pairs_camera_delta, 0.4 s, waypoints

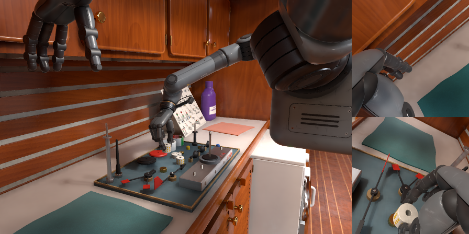R -38 105 931, 15 99 7, -64 15 -75, 13, tips 15 26 123, 25 66 125, 6 44 65, -13 41 58. L -182 -93 436, 0 98 20, 87 10 -49, 96, tips 17 13 122, 29 -106 123, 6 -107 125, -18 -107 121. Base. Camera 390, -1 -98 -20

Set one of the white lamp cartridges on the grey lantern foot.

R: position x=+87 y=-64 z=-15 rotation rx=-0.2 ry=-7.8 rz=-2.0 grip=-13 thumb thumb_x=+4 thumb_y=+16 thumb_z=-4 index index_x=-1 index_y=-16 index_z=-5 middle middle_x=+0 middle_y=+1 middle_z=-2 ring ring_x=+0 ring_y=+0 ring_z=+0 | L: position x=+0 y=+0 z=+0 rotation rx=+0.0 ry=+0.0 rz=+0.1 | base forward=+0 left=+0 turn_left=+0.0
